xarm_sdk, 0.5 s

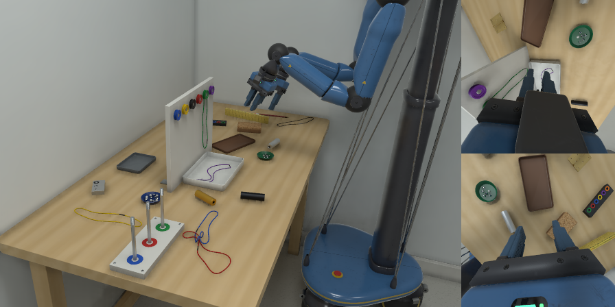R 483 -40 162, 35 24 -90, 83 -52 18, 56. L 515 179 223, 40 -3 -92, -83 42 -37, 20. Base. Camera 272 1738 756, 18 -89 -42, -98 -22 4
right.set_servo_cartesian([482.7, -40.3, 162.3, 168.5, -22.6, 62.4])
right.set_gripper_position(506)
left.set_servo_cartesian([515.0, 179.0, 223.3, -157.8, 8.0, -113.5])
left.set_gripper_position(179)
base.move(0.0, 0.0, 0.0)

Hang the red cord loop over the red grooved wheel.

right.set_servo_cartesian([482.2, -40.9, 162.6, 168.5, -22.6, 62.3])
left.set_servo_cartesian([457.8, 136.7, 162.7, -159.5, 8.5, -123.6])
